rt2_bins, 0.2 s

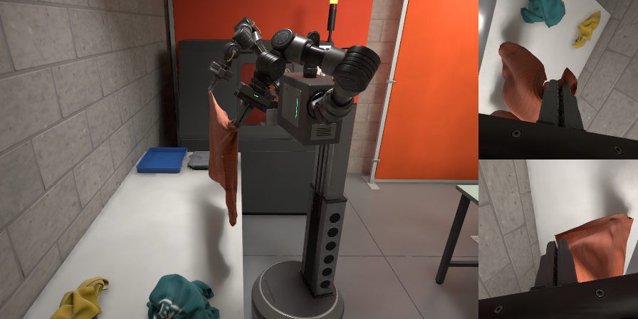R 476 -219 637, 50 0 -86, -86 1 -50, 2. L 480 399 635, 50 0 -87, 87 0 50, 4. Base. Camera 710 1394 934, -21 -90 -39, -97 23 1

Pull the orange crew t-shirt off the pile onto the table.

0 128 128 128 128 128 128 255 128 128 128 128 128 128 255 130 128 110
